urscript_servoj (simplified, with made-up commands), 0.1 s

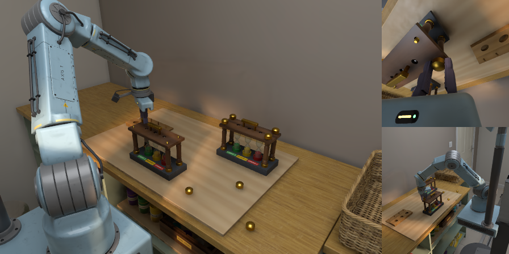R joints -67 41 -52 105 23 63 4, 479 260 166, 0 1 -100, 41 91 1, 25. Torso joints 571. Base. Camera -135 -514 614, 67 59 -45, 65 -76 -1
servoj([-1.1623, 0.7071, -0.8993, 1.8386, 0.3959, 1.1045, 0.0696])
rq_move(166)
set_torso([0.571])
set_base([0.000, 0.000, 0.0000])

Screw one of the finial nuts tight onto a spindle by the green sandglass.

servoj([-1.2249, 0.7859, -1.0451, 1.8339, 0.4787, 1.1994, 0.4141])
rq_move(255)
set_base([0.000, 0.000, 0.0002])
